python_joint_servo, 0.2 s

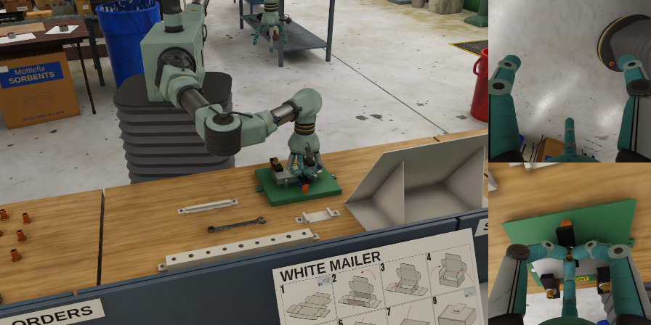R joints 72 66 -74 110 -134 113 31, 438 -370 69, 0 0 -100, -91 42 0, 8, tips 0 -12 132, 10 6 132, -11 6 132. L joints -10 121 5 106 -89 91 -100, 376 476 235, 0 0 -100, 0 -100 0, 142, tips 0 82 147, 71 -41 147, -71 -41 147. Torso joints 371. Base. Camera 292 -1484 788, -3 86 -52, 100 1 -3
right.servo_j([1.259, 1.146, -1.286, 1.913, -2.334, 1.969, 0.537])
right.gripper.move(0.008)
right.move_thumb(0.000, -0.012, 0.132)
right.move_index(0.010, 0.006, 0.132)
right.move_middle(-0.011, 0.006, 0.132)
left.servo_j([-0.173, 2.108, 0.080, 1.855, -1.551, 1.580, -1.745])
left.gripper.move(0.142)
left.move_thumb(0.000, 0.082, 0.147)
left.move_index(0.071, -0.041, 0.147)
left.move_middle(-0.071, -0.041, 0.147)
torso.move(0.371)
base.move(0.000, 0.000, 0.000)

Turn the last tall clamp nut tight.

right.servo_j([1.193, 1.135, -1.194, 1.907, -2.382, 2.031, 1.079])
right.gripper.move(0.000)
right.move_thumb(0.000, -0.007, 0.129)
right.move_index(0.002, 0.001, 0.126)
right.move_middle(-0.003, 0.001, 0.126)
